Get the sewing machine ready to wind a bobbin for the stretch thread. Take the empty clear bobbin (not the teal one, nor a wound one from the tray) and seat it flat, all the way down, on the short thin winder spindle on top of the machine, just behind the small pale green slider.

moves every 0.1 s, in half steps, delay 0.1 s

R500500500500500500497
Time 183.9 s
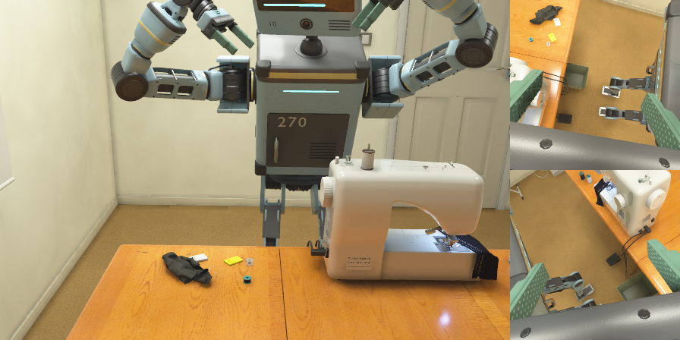C518 R494526603573564476464507407110e408551627 L568511591440580503502498600110e653521606

R500510492501504501500
R502524479501508501494
R500542466501512504500
R501556455503518506492
R502568445503520506500
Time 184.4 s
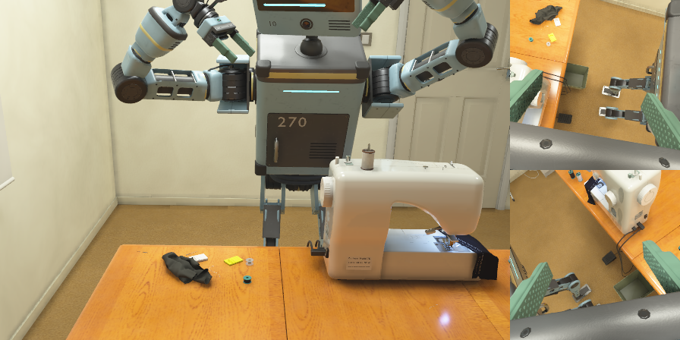C518 R494532598569566472457507410094e407553628 L568511591440580503502498600110e653521606

R502578439504520507493
R501582438504520507500
R501584438503520506492
R501586441503520506500
R501586443503520506492
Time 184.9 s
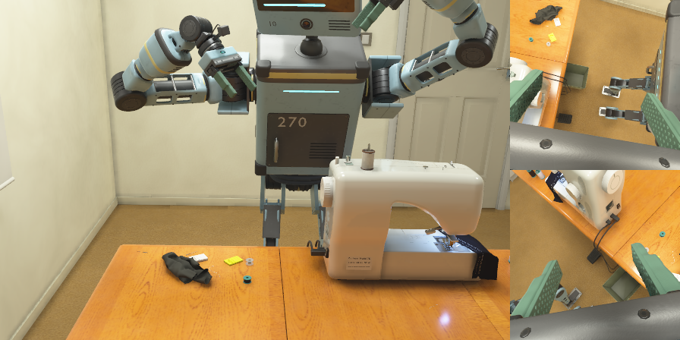C518 R494557579558572461439507421078e406561630 L568511591440580503502498600110e653521606

R499588445503520509500
R499590445503520509493e506520492
R499590448503520506500e506526492
R499590450503522506492e507532487
R501594455504522507500
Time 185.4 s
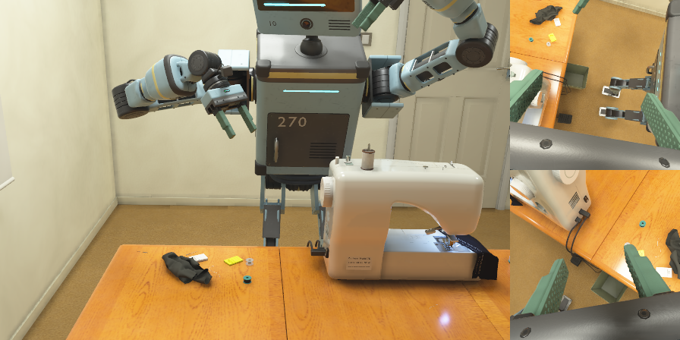C518 R494579566546576455426505433056e408567628 L568511591440580503502498600110e653521606

R499592456503520506492
R498596460503520506500
R499596465504520507500
R500596466504520507500
R502598470501518507500
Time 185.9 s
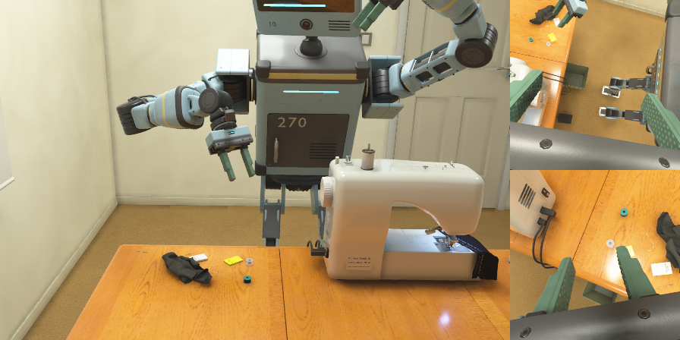C518 R494605555532580450414503449047e412577623 L568511591440580503502498600110e653521606

R502598476501514504500e518540493
R502594479500510503497e517536497
R503584483500506503497e516534499
R504572490
R504554493
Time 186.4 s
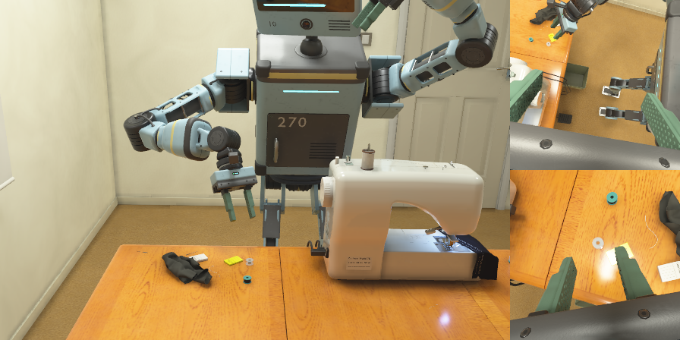C518 R495632549524582448409500457044e418590621 L568511591440580503502498600110e653521606

R501538496
R501522499
hold
hold
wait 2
R506512489500500500497
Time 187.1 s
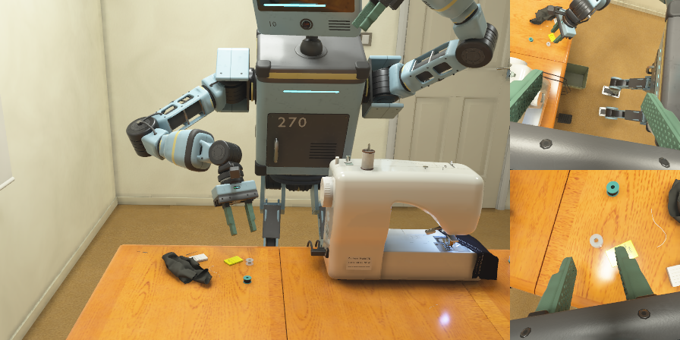C518 R495638548524582448409500457044e419593621 L568511591440580503502498600110e653521606

R512526478500500500494
R513538470
R513540470500500500497
R512540475
R510536479
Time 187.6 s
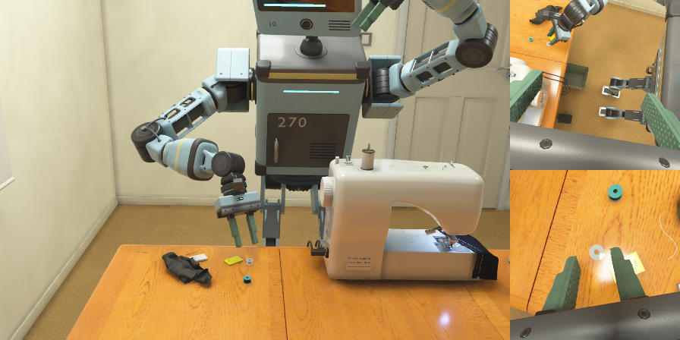C518 R498646542524582448410500457035e425598618 L568511591440580503502498600110e653521606

R507530485
R504522490
R503514494
R503508497
hold
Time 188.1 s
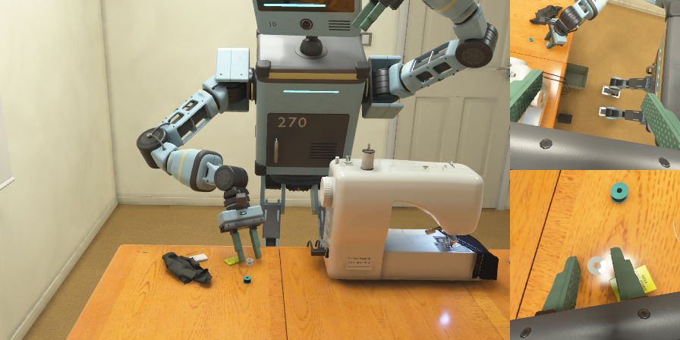C518 R499652539524582448410500457035e428600617 L568511591440580503502498600110e653521606

R500502500
R500500500500500500494
hold
hold
R500500500500500500494
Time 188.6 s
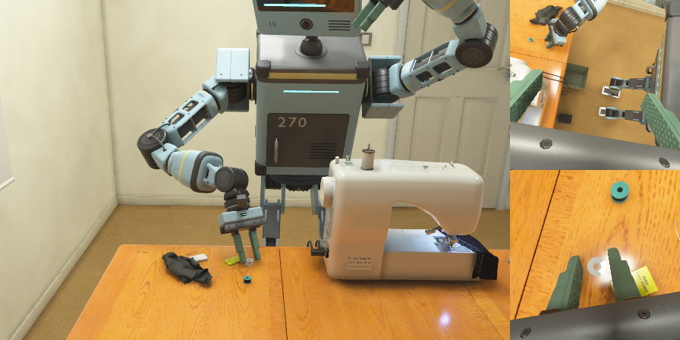C518 R500653539524582448410500457029e428601617 L568511591440580503502498600110e653521606

hold
R500500500500500500494
hold
R500500500500500500494
hold
R500500500500500500494
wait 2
R500484500
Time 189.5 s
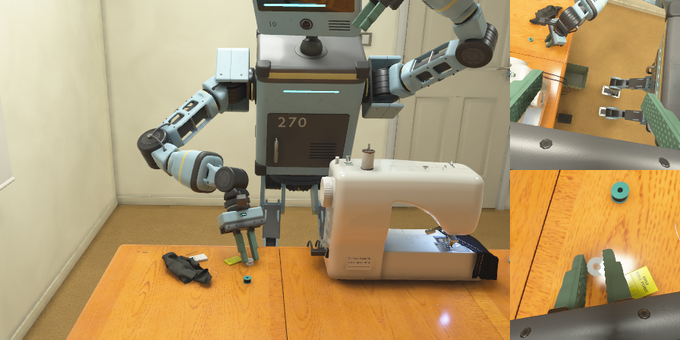C518 R500653539524582448410500457019e428601617 L568511591440580503502498600110e653521606

R500464500500498500500e492478494
R503442500e487470490
R506428503500496500500
R510412504
R516396502500496500500
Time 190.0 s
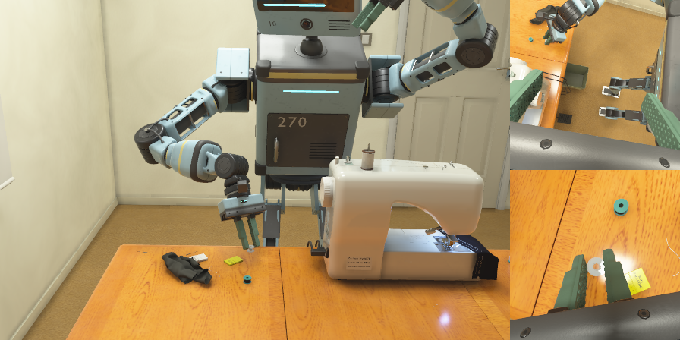C518 R500641539525582448410500456019e426595615 L568511591440580503502497600110e653521606

R521392505
R528392506500496500500e509458466
R535394508500496500500e516456462
R539398509500496500500
R547400511500496500500
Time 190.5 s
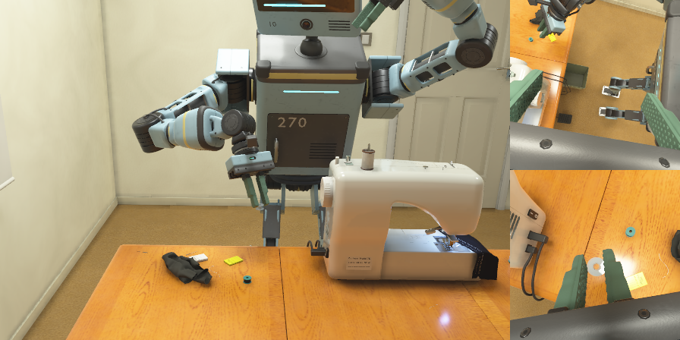C518 R507612540527582449412500453019e428585607 L568511591440580503502498600110e653521606

R552404511
R561410511501496501500
R569416511
R578424511500496500500
R588434510499496499500
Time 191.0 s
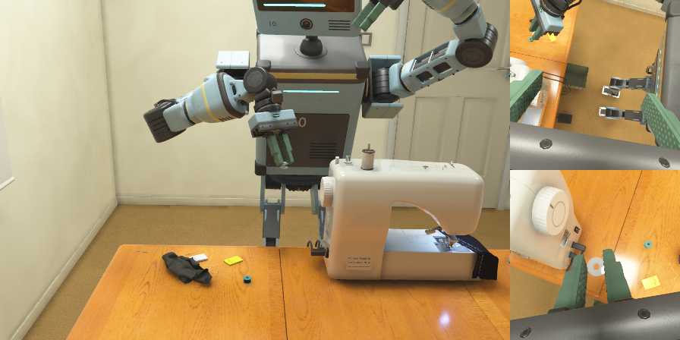C518 R524585544528582450413500450019e445571591 L568511591440580503502498600110e653521606

R592448505
R593464498500498500500
R584480491500496500500
R568494484
R544502479
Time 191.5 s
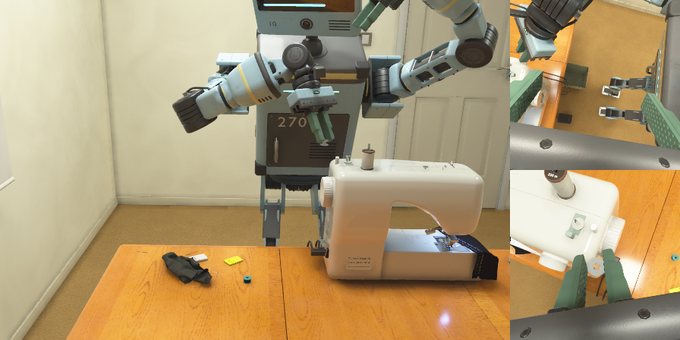C518 R546574544530582451415500447019e463564584 L568511591440580503502498600110e653521606

R527504479
R513502487
hold
hold
hold
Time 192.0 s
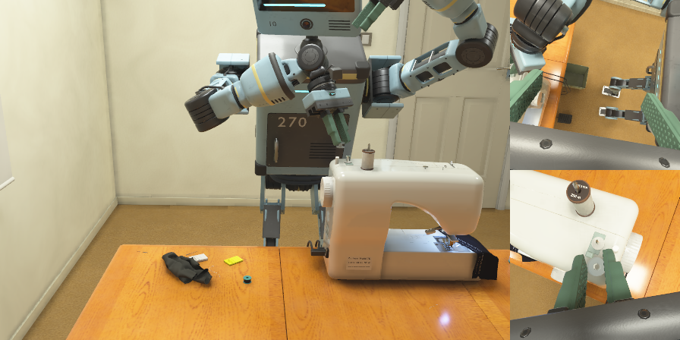C518 R553575540530582451415500447019e470564582 L568511591440580503502498600110e653521606

R507502485
R513506470
R516506468
R513506473
R509506483
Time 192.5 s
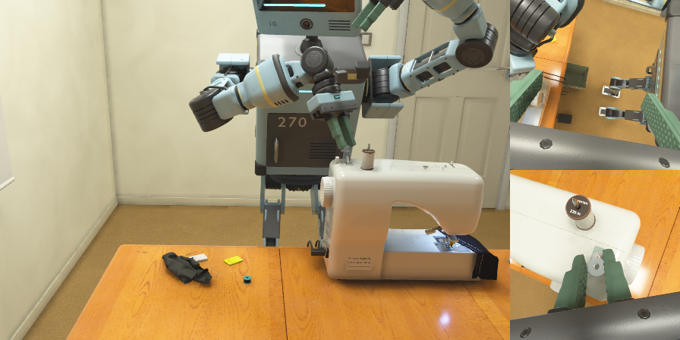C518 R556576534530582452415500447019e473563582 L568511591440580503502498600110e653521606

R504506490
R503504494
hold
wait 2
R499502501
R499506501
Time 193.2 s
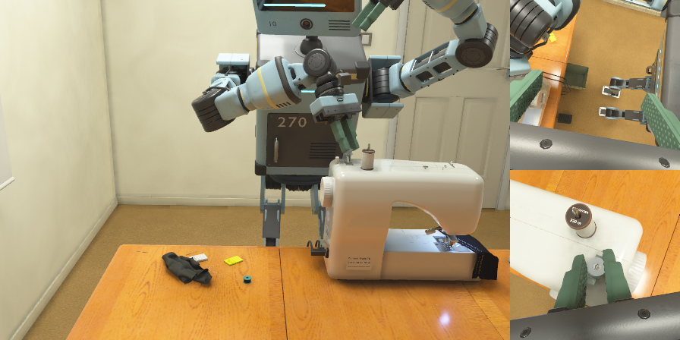C518 R557577532530582451415500447019e475563582 L568511591440580503502498600110e653521606

R500510500
R500512500
R500514500
R500516500
R500516500
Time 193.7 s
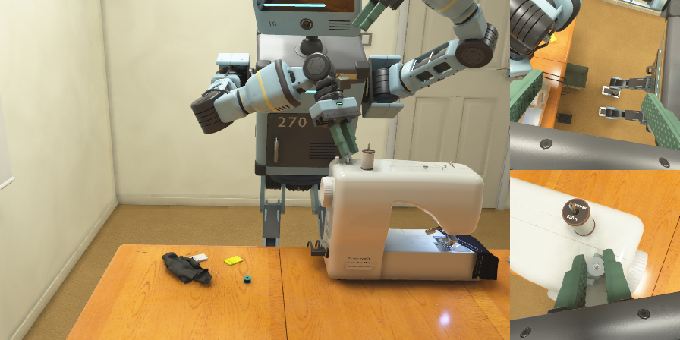C518 R557579532530582451415500447019e474565582 L568511591440580503502498600110e653521606

R500514500
R500508500
hold
hold
R500504500501500501510
R500502500501500501511
